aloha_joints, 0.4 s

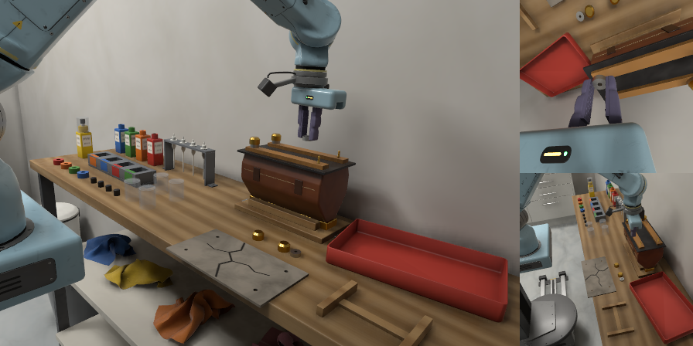R joints 27 36 2 86 -20 69 -35, 569 -242 228, 0 0 -100, 14 99 0, 18. Torso joints 540. Base. Camera -27 -654 350, 72 63 -28, 67 -74 5
[0.466, 0.625, 0.035, 1.500, -0.351, 1.197, -0.617, 0.25, 0.540, 0.000, 0.000, 0.000]

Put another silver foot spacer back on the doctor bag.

[0.484, 0.710, 0.070, 1.381, -0.384, 1.236, -0.753, 0.00, 0.540, 0.000, 0.000, 0.000]
